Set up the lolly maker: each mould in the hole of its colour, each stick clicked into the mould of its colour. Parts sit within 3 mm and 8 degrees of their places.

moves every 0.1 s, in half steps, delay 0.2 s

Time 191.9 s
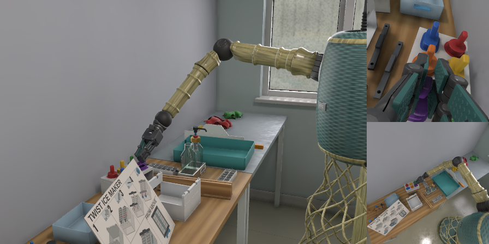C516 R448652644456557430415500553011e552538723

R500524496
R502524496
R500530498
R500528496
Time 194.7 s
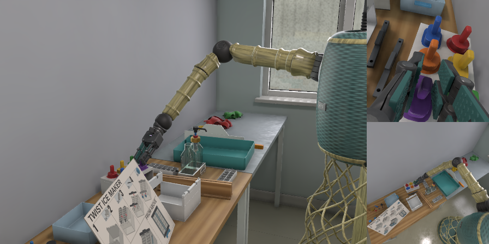C516 R448652644456557430415500553022e553536724

R532422549500500500540
R539430560500498500540
R539440560500498500540
R532450551502500500535
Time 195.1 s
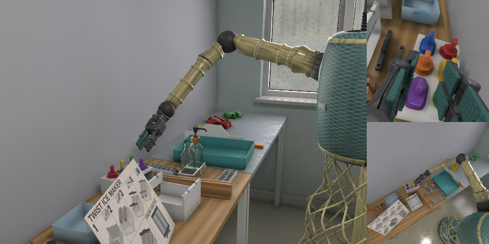C516 R454637653456556430415500553059e562522732

R524466533
R515478522500500498500
R507490511
hold
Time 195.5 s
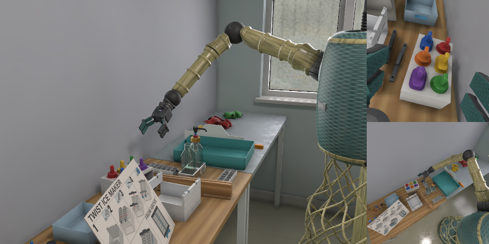C516 R460627663456557431415499553100e570515737

hold
hold
hold
hold
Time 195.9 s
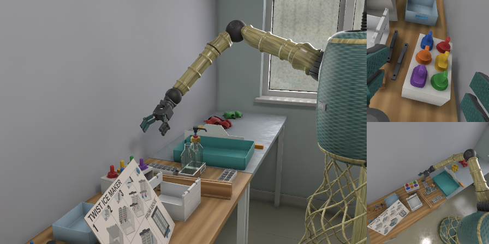C516 R461626664456557430415500553100e570514737

R502500498
hold
hold
R500498498
hold
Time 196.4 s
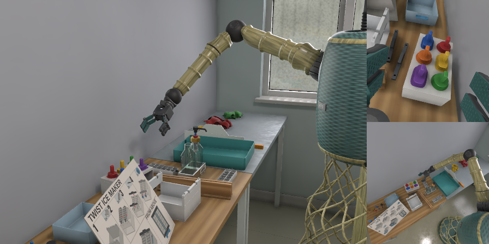C516 R461627664456557430415500553100e570514737

hold
hold
hold
hold
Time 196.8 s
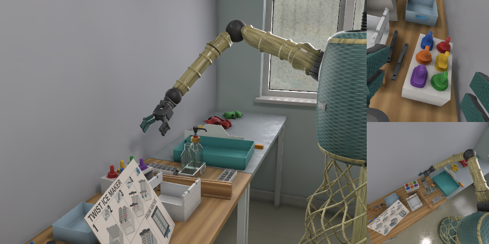C516 R461626664456557430415500553100e570514737

R502498500
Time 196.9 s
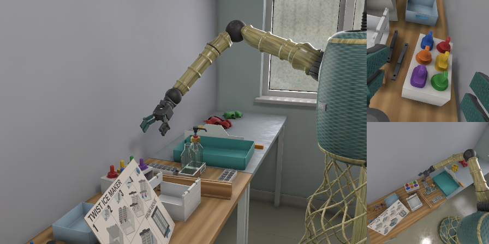C516 R461626664456557430415500553100e570514737

done
